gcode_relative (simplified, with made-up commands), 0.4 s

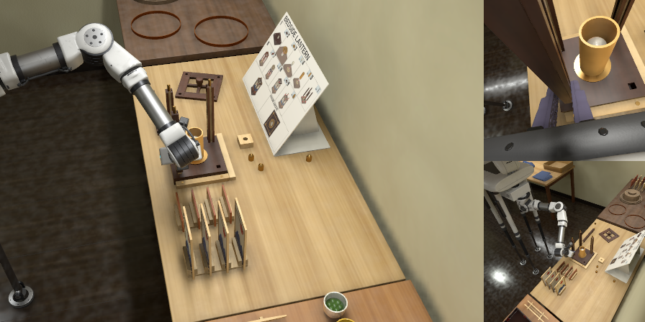R 770 -30 106, 2 70 -71, 100 -1 1, 19. Base. Camera 637 -1246 1275, 18 69 -70, 97 -24 2

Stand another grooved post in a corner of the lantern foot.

G91 G1 X0.1 Y0.1 Z-7.4 A0.0 B0.0 C0.0 S11.5
